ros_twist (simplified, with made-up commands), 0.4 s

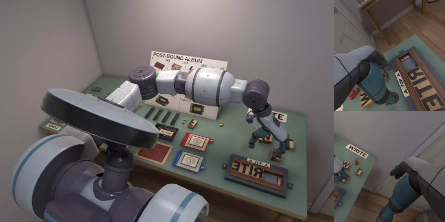R 605 -558 301, 0 0 -100, 100 0 0, 119, tips 21 -14 152, 30 130 154, 6 130 155. L 635 -309 87, -3 18 -98, -13 97 18, 71, tips 22 -12 153, 29 -104 155, 6 -104 155. Camera -74 -317 817, 65 42 -64, 50 -86 -6

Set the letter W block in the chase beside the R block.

right_twist: {linear: {x: 0.000, y: 0.000, z: 0.000}, angular: {x: 0.00, y: 0.00, z: 0.00}}
right_gripper: {position: 0.119}
right_thumb: {thumb_x: 0.000, thumb_y: 0.000, thumb_z: 0.000}
right_index: {index_x: 0.000, index_y: 0.000, index_z: 0.000}
right_middle: {middle_x: 0.000, middle_y: 0.000, middle_z: 0.000}
left_twist: {linear: {x: 0.205, y: 0.012, z: -0.007}, angular: {x: -0.29, y: -0.05, z: 0.08}}
left_gripper: {position: 0.071}
left_thumb: {thumb_x: 0.000, thumb_y: 0.000, thumb_z: 0.000}
left_index: {index_x: 0.000, index_y: 0.000, index_z: 0.000}
left_middle: {middle_x: 0.000, middle_y: 0.000, middle_z: 0.000}
